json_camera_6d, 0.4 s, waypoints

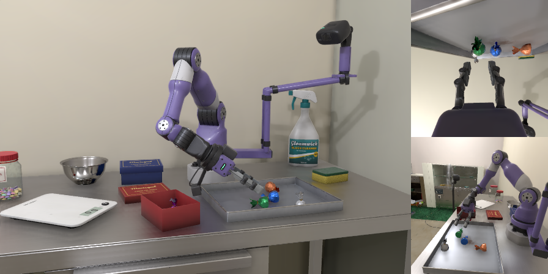R 122 118 1010, 83 55 12, -4 -16 99, 35. Camera 337, 0 -99 -16
{"arm": {"position": [0.122, 0.118, 1.010], "rotation": [-0.560, 0.821, 0.111, -0.042, -0.162, 0.986], "gripper": 0.035}}

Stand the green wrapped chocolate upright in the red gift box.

{"arm": {"position": [0.135, 0.158, 1.015], "rotation": [-0.560, 0.820, 0.116, -0.033, -0.162, 0.986], "gripper": 0.035}}
